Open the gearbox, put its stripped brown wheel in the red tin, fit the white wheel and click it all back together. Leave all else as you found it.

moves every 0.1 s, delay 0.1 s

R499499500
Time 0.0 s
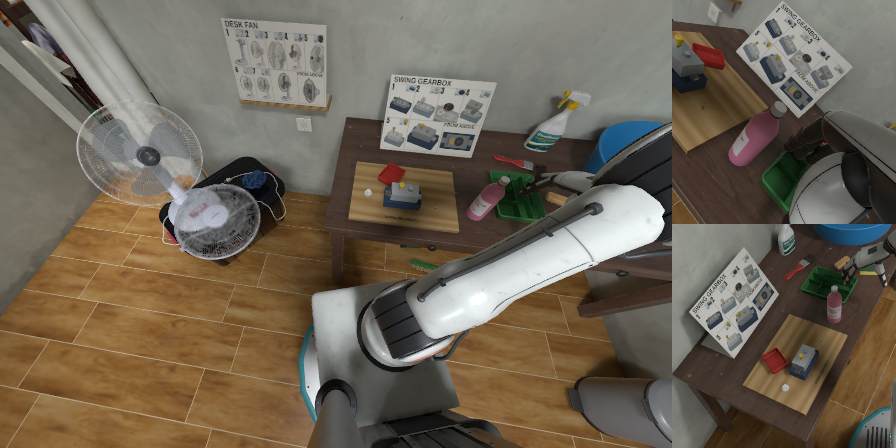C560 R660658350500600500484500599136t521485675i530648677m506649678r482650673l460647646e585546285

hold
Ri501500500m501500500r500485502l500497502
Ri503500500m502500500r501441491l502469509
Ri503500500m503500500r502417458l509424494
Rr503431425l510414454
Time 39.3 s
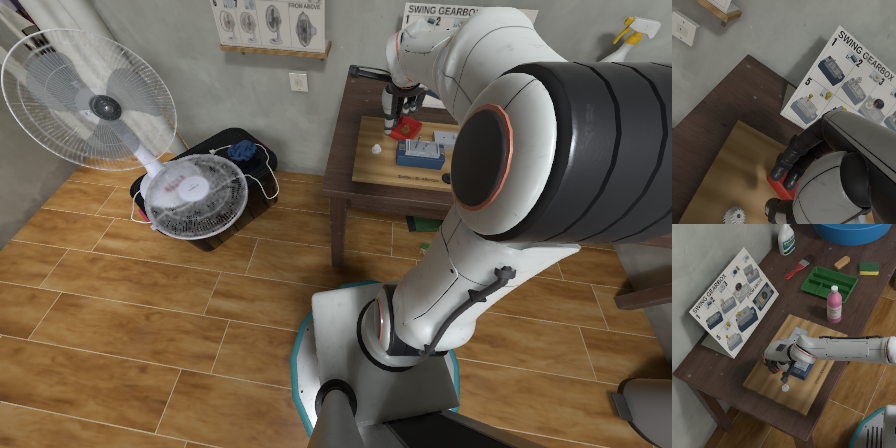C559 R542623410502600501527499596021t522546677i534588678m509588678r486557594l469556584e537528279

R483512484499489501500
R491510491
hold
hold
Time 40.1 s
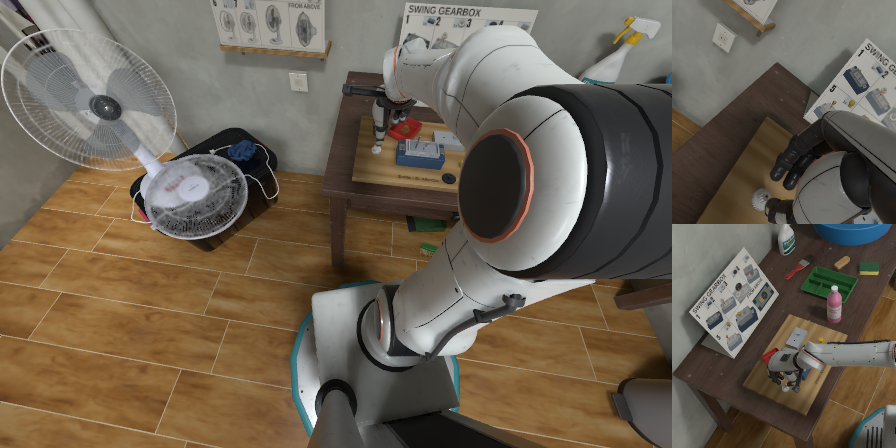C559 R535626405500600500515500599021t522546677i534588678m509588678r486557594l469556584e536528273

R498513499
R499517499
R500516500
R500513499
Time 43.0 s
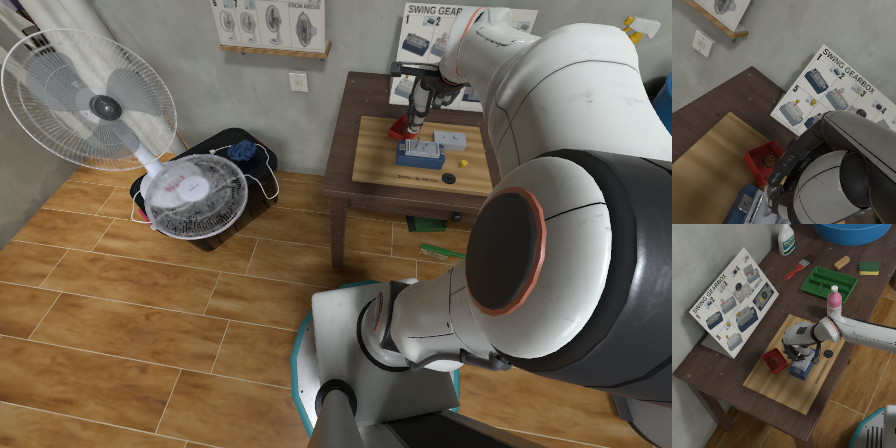C559 R559609397501600506514494599002t521555676i534578678m508579677r486559581l469559573e534528261

R511507496
Rr500502499
Rt501509498i499494498m500495498
Rt501507498i499495498m500496498
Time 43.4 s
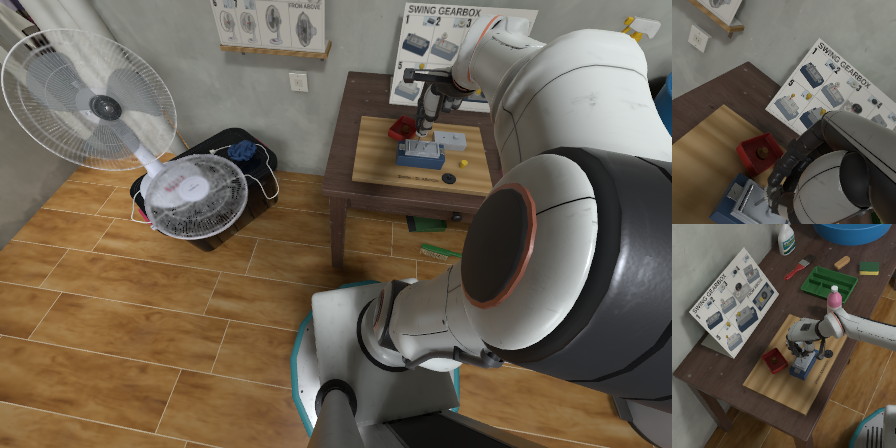C559 R563611395501600506514494599002t521555676i534578678m509579678r486561580l469560572e534528261

hold
R500502499502500501500
R499504499503500501500
R500505499t501509497
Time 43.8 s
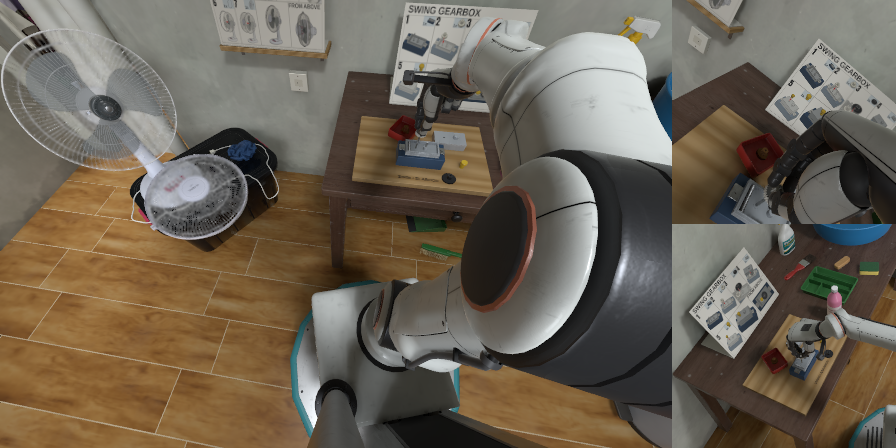C559 R563612395501600507514493599003t521554676i534578678m509579677r486561580l469560572e533528261

R500505499501500500500
R500505499
R500505500
R500505500
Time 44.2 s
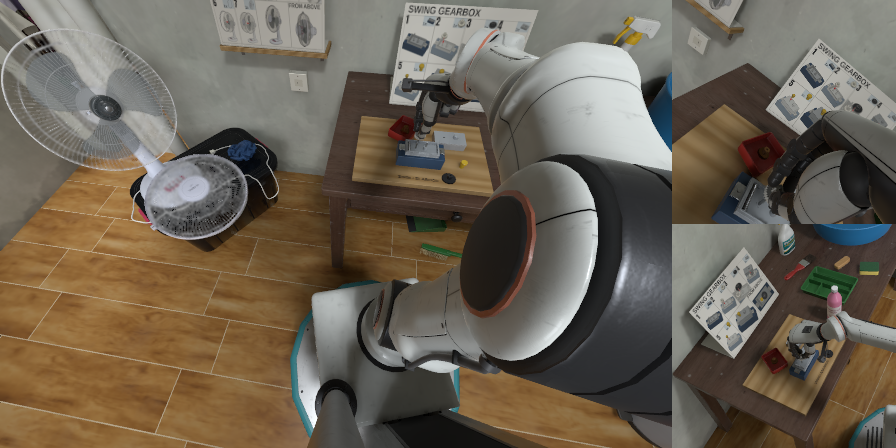C559 R563614395501600509514491599003t521555676i534578678m509579677r486561580l469560572e533528260

R500505500
R500504499
R500505499
R500505499
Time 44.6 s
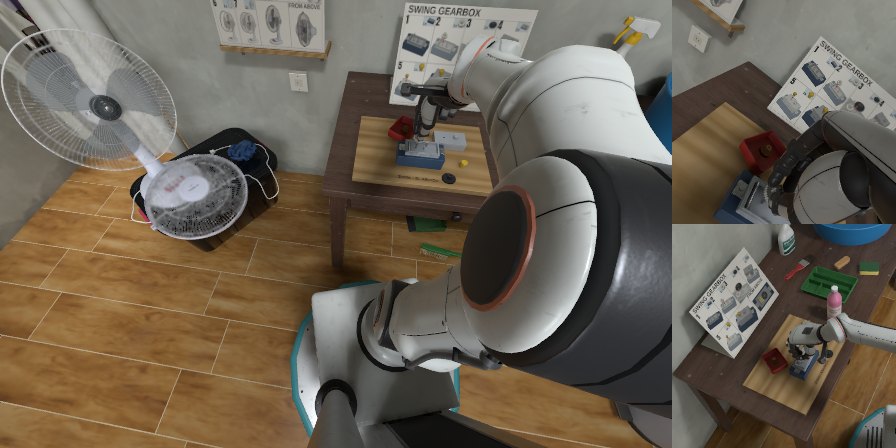C559 R563616395501600508514491599003t521555676i534578678m509579677r486561580l469560572e533528261

R500505500
R500505500t502510497i499494498m500494497
R500505499
R500505499t502511497
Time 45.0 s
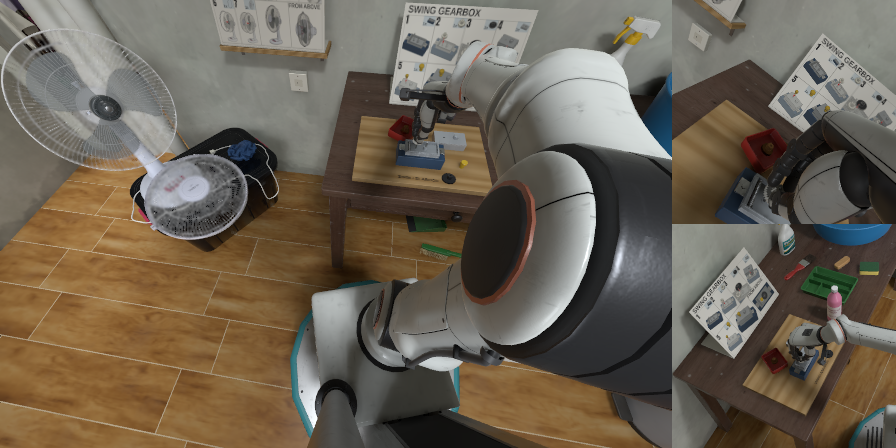C559 R563618395501600508514492599002t521555676i534578678m509579677r486561580l469560572e534528262

R499505500
R499505500i498493497
R500505499
R500506499500500501500i498494498
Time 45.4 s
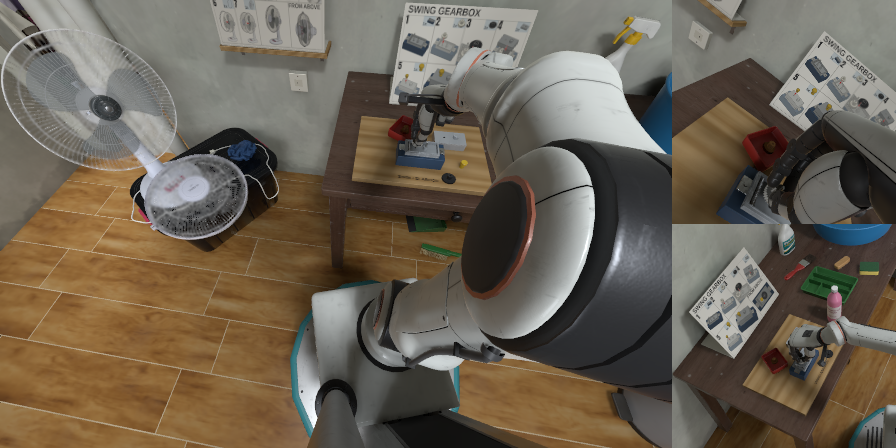C559 R563620395501600508514491599002t521555676i534577678m509579677r486561580l469560572e534528262

R499506499
R499505500
R499504500
hold
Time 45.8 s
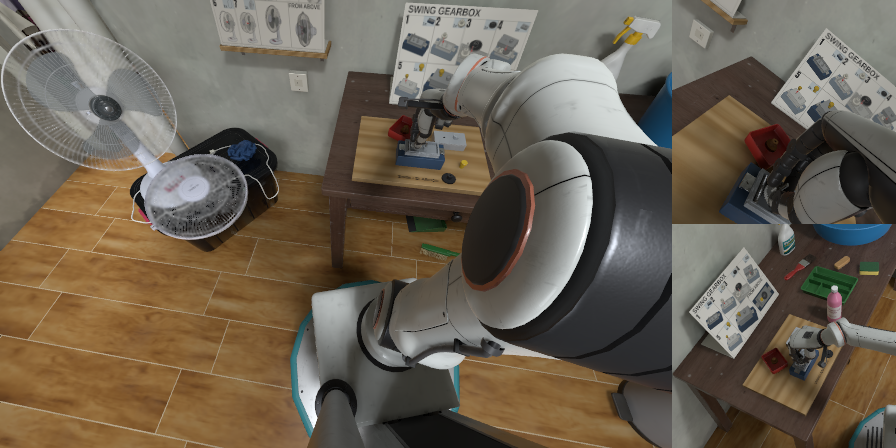C559 R563623395500600508514492599002t521555676i534578678m509580677r486561580l469560572e534528263

R500501499
hold
hold
Rt502508497i499495498m499495498
Rt501503499i500498499m500498499
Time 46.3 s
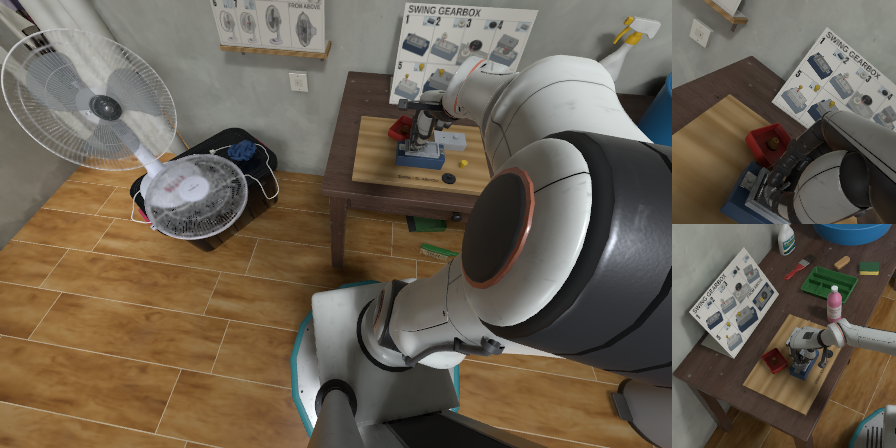C559 R563624395500600508514492599002t521555676i534578678m509580677r486561580l469560572e534528263

Rt500499500i500501500m500501500
R499499500t500499500i500502500
Rt500498500i499502500m500502500
R500497500t500498500i500502500m500502500
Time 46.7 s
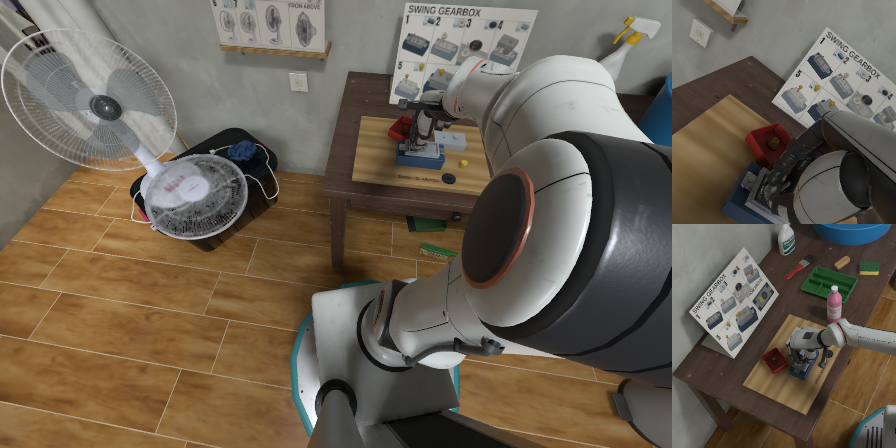C559 R563624395500600508514492599005t521554676i534580678m509581678r486561580l469560572e534528263

R500491499t500494500i500506500m500505500r500499502l500499502
R501483499t500493500i500507500m500507499r500500505l500500504
R505476496500502500500m500505500r500499506l500498505
R511474491499505500500m500501500r500499504l501497508
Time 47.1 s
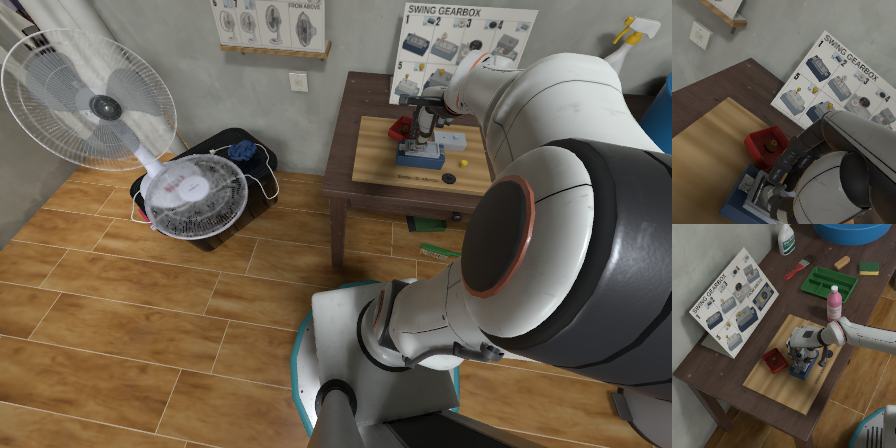C559 R563620395500600509514491599016t521548676i534585678m509587678r486560582l469559574e534528262

R521480483498508500500r500496506
R530491476497510500500r500498506l500500504
R535502472497512501500r500498505l501500503
R535511472496512501500r500500503
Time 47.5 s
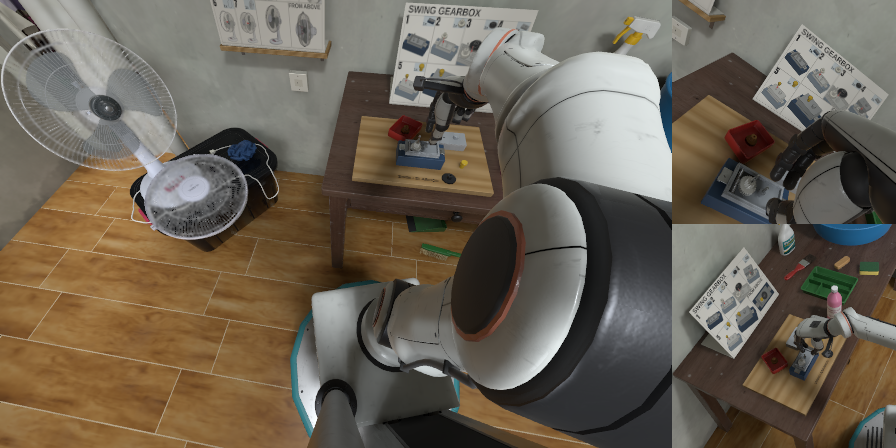C559 R571612388501600507525493597021t521546676i534588678m509588677r486557590l469556582e531529256

R533519474496511500500r500500503
R529526476496511499500
R519529484497509499500r500500501l500499501
R510527492497507499500
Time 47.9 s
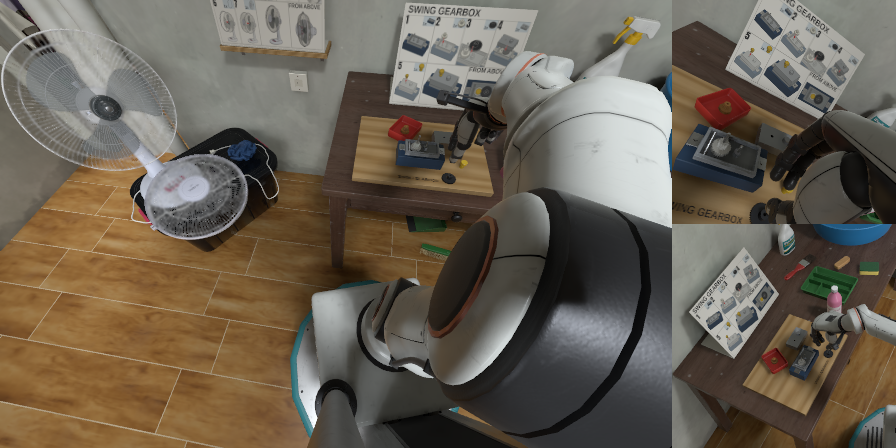C559 R585619377499600503541498591021t521546676i534588678m509588677r486557594l470556584e528529256

R503517497498504499500
R500506499
hold
hold
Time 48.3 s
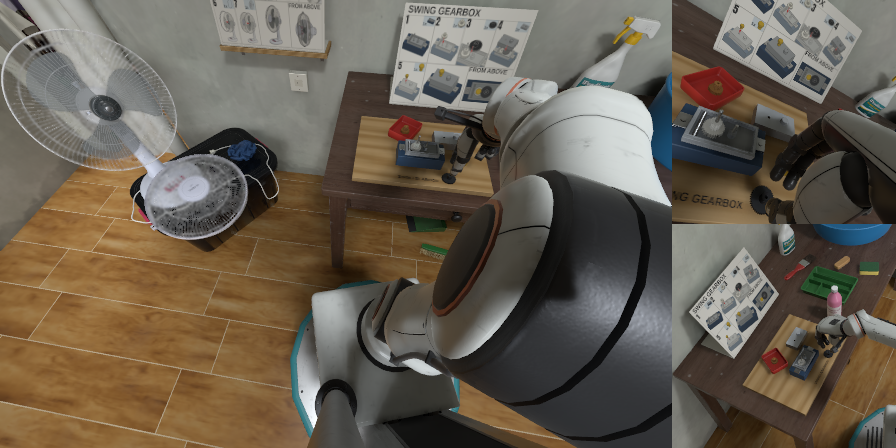C559 R587627374500600500548500588021t521546676i534588678m509588677r486557594l469555585e529529257

R500507500
R500515500
R499519500
R499518500
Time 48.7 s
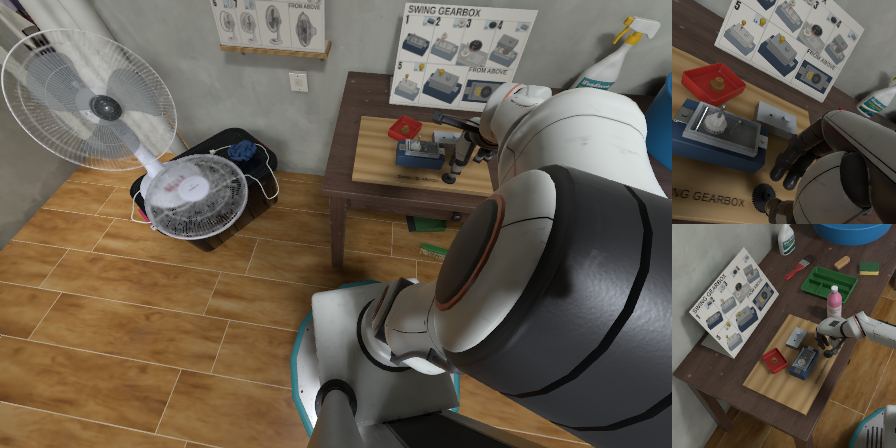C559 R588630374500600500547500588021t521546676i534588678m509588677r486557594l469555585e530529259

R500514500
R500509500
R500505500
hold
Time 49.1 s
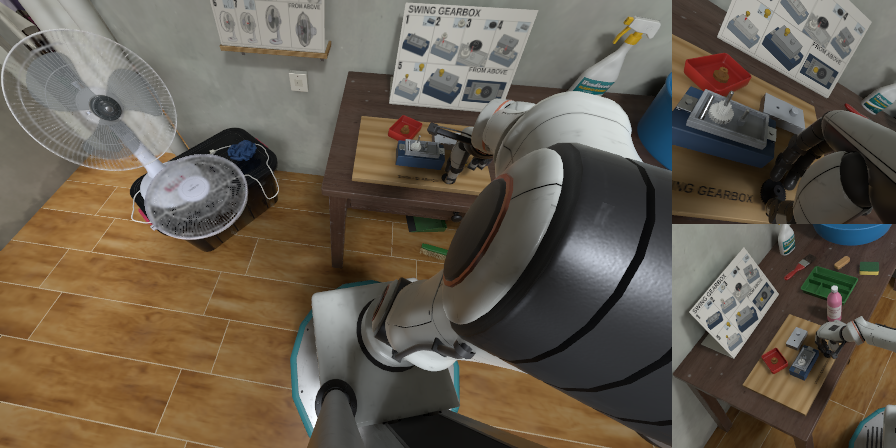C559 R587636375500600500547500588021t521546676i534588678m509588677r486557594l469555585e531528261

hold
Rt500501501i500497500m500499501
Rt500503501i500495500m500496501
Rt500504500i500495500
R500500499t500506500i500494500m500495500
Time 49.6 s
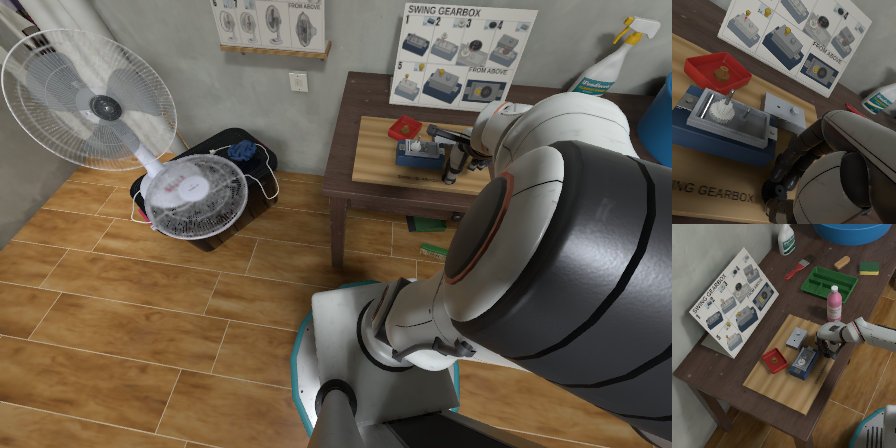C559 R587637375500600500547500588018t521547677i534585678m509586678r486557594l469555585e531528261

Rt500506500i500501500m500495500
Rt500502500m500500499
Rt501505498i499496498m500499499r500500499l501501499
Rt501510496i499492498m500497498r500500496l501501496
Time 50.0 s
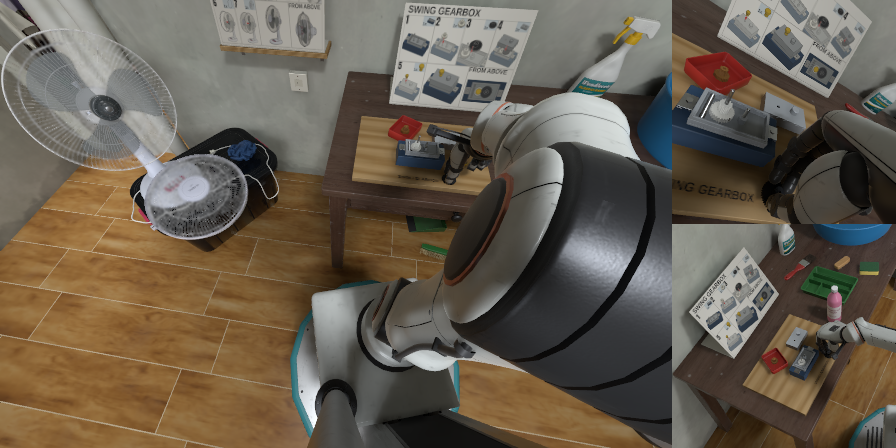C559 R587637374500600500547500588010t521551677i534584678m509581678r486557594l469555585e531528261

hold
Rr500500496l501501496
R500500500500501500500t502509497r500500497
Rt502506498i498495498m500499499r500500499l501500499
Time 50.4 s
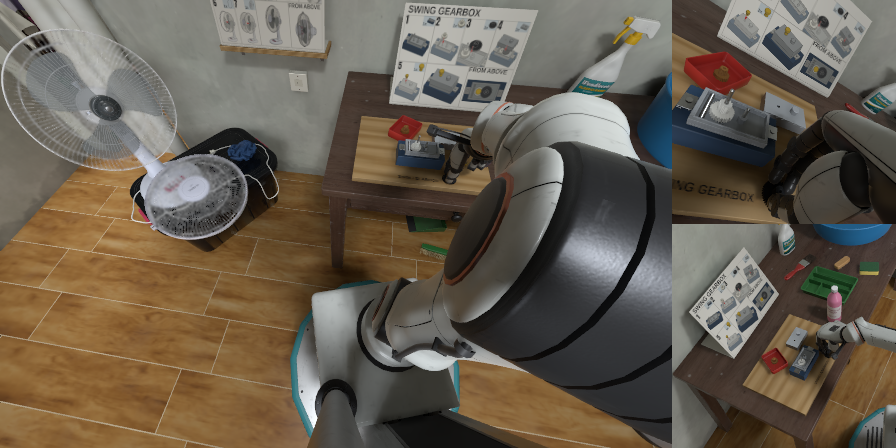C559 R587637375500600500547500588009t520552676i535583679m509580677r486557590l470556581e531528261

Rt501500499i499499499m500502500r500500503l500500502
Rt501497500i499501499m500504501l500498504
Rt501497501m500504502r500500503
R500499500t501497501i500501500m500503501r500500503l500500502
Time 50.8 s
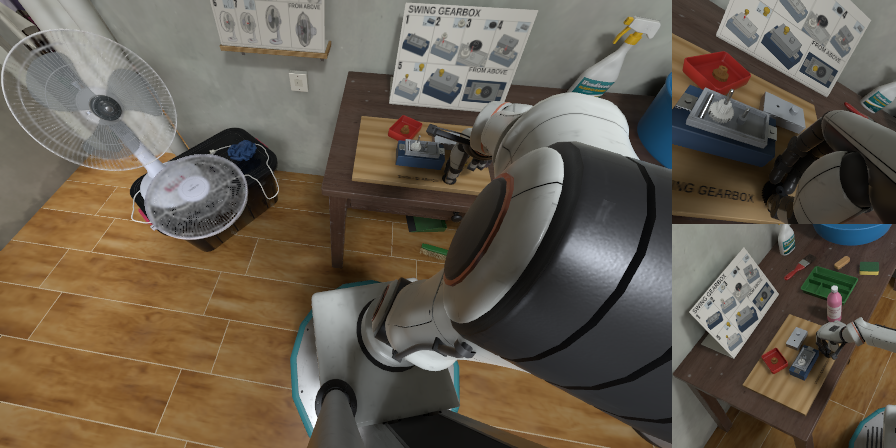C559 R587637375500600500548500588011t521551676i534584678m509582677r486557591l470556582e531528261

Rl500500502
R500499500m500502500
hold
Rm499500500
Rm500499500
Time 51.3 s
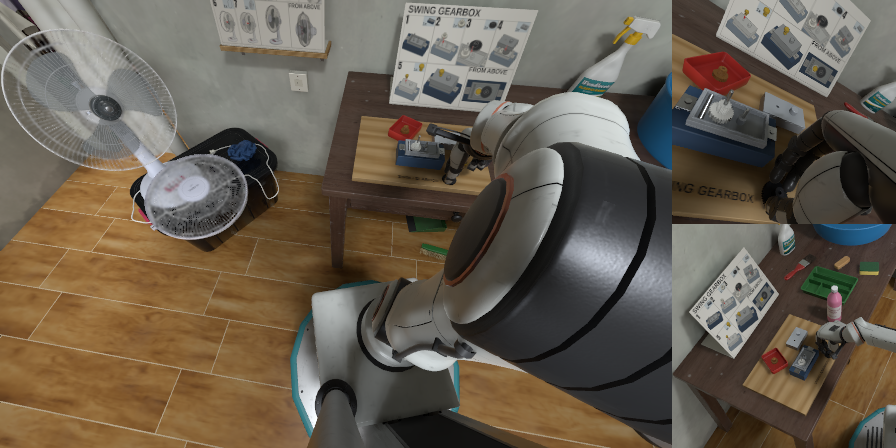C559 R587636375500600500548500588016t522548677i534585678m509585678r486557594l470555585e531528261

Rt500503500i500498500m500497500
Rt500505500i500495500m500495500
Rt499505500m500495500
R500499500t499505500i500495500m500495500
Rt499500500i500495500m501500500
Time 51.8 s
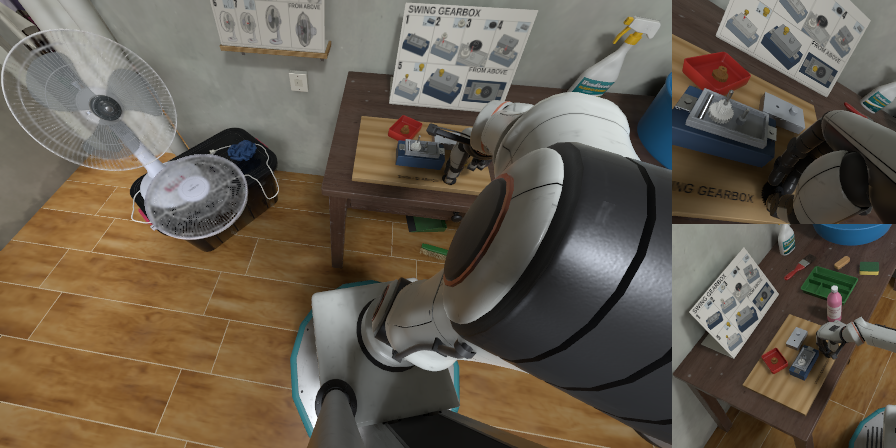C559 R587636375500600500548500588008t522552677i534580678m509581678r486557594l470555585e531528261

Ri500495500m500500499
Rt500503499i500499500m500498499
Rt501509498i499499499m499495499r499500498l500501498
Rt501514496i499497498m499493498r500500496l501501496
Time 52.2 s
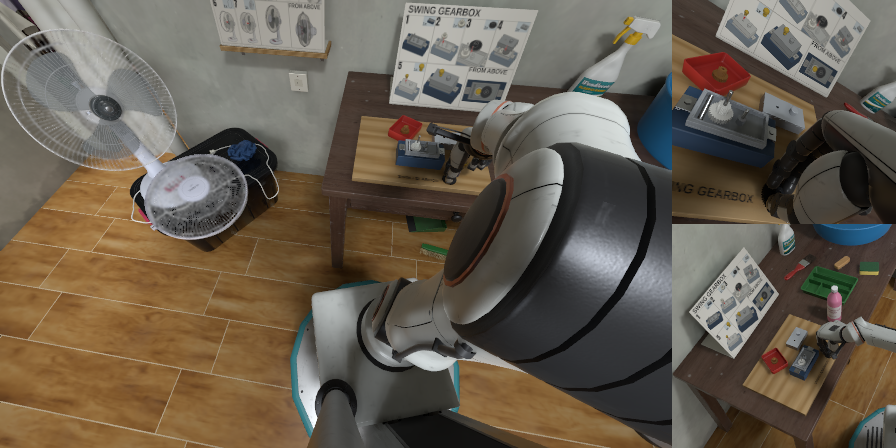C559 R587636375500600500548500588006t521552677i534576678m509580678r486557594l470555585e531528261

Rt501508498i499498499m500495498r500500496
Rt500508498i499497499r500500496l501501496
R499498500t500510497i499496499m500493497r500500496l501501496
R499490500500499500500r500500496
